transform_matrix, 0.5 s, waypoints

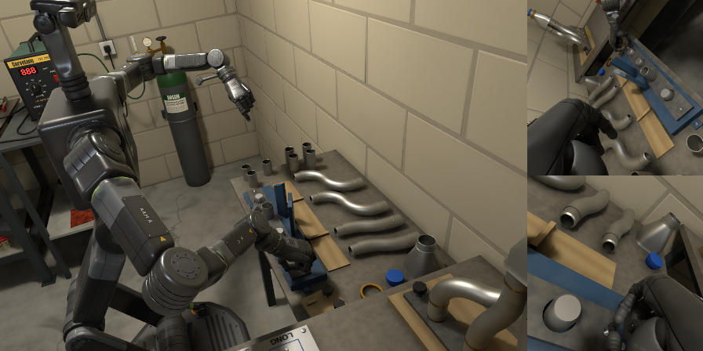R 418 -294 44, 3 1 -100, 98 -18 3, 3, tips 18 34 106, 18 59 108, 6 44 68, -10 42 60, -21 40 54. L 460 280 283, 27 -4 -96, -1 100 -4, 32, tips 15 -14 124, 15 -79 125, 6 -44 74, -10 -40 66, -21 -39 60. Base. Camera 181 -1060 876, 19 82 -53, 94 -31 -13
right matrix: 0.176 0.984 0.028 0.418 0.984 -0.176 0.005 -0.294 0.010 0.027 -1.000 0.044; gripper: 0.003; thumb: 0.018 0.034 0.106; index: 0.018 0.059 0.108; middle: 0.006 0.044 0.068; ring: -0.010 0.042 0.060; little: -0.021 0.040 0.054
left matrix: -0.962 -0.006 0.273 0.460 -0.017 0.999 -0.039 0.280 -0.272 -0.042 -0.961 0.283; gripper: 0.032; thumb: 0.015 -0.014 0.124; index: 0.015 -0.079 0.125; middle: 0.006 -0.044 0.074; ring: -0.010 -0.040 0.066; little: -0.021 -0.039 0.060
base: 0.000 0.000 0.000

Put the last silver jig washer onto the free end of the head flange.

right matrix: 0.176 0.984 0.028 0.418 0.984 -0.176 0.005 -0.294 0.010 0.027 -1.000 0.032; gripper: 0.001; thumb: 0.018 0.035 0.105; index: 0.019 0.057 0.106; middle: 0.006 0.044 0.067; ring: -0.010 0.042 0.059; little: -0.022 0.041 0.054
left matrix: -0.962 -0.006 0.272 0.460 -0.017 0.999 -0.038 0.280 -0.272 -0.041 -0.961 0.282; index: 0.016 -0.079 0.125; little: -0.021 -0.039 0.059
